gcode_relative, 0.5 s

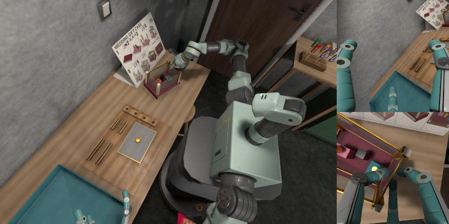R 386 -505 121, 36 -22 -91, -58 -81 -3, 19, tips 0 -18 147, 15 9 147, -14 9 146. L 458 337 322, 68 -73 -7, -73 -68 -10, 142, tips 0 82 147, 71 -41 147, -71 -41 147. Camera 332 302 928, 1 -50 -86, -96 -24 13

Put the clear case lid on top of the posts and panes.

T1 G91 G1 X5.7 Y37.2 Z45.2 A0.1 B1.8 C9.0 S23.8
T1 M100 (thumb) 0.0 -4.1 0.0
T1 M100 (index) 4.0 2.2 0.0
T1 M100 (middle) -3.8 2.0 1.0
